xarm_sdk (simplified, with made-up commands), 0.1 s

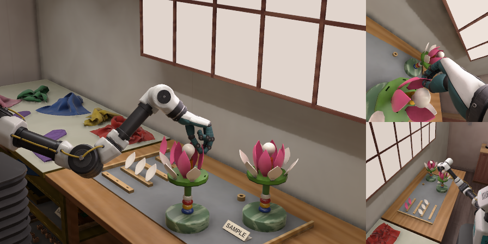R 478 -700 270, -2 -28 -96, 87 -48 12, 0, tips 14 41 124, 24 55 125, 6 53 126, -10 41 61, -22 40 55. Base. Camera -710 -1741 915, 68 65 -33, 69 -72 1
arm.set_servo_cartesian([477.5, -700.3, 269.8, 172.7, 14.4, 59.5])
arm.set_gripper_position(0)
arm.move_thumb(14.3, 41.0, 124.2)
arm.move_index(23.6, 54.8, 125.3)
arm.move_middle(6.4, 53.0, 125.6)
arm.move_ring(-10.2, 41.0, 60.6)
arm.move_little(-21.6, 40.0, 54.8)
base.move(0.0, 0.0, 0.0)

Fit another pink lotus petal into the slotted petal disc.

arm.set_servo_cartesian([477.8, -699.9, 265.4, 173.0, 14.3, 59.7])
arm.set_gripper_position(3)
arm.move_thumb(14.0, 45.3, 122.9)
arm.move_index(24.1, 52.3, 125.5)
arm.move_middle(6.1, 49.2, 123.9)
arm.move_ring(-10.3, 41.2, 60.4)
arm.move_little(-21.3, 39.9, 54.7)
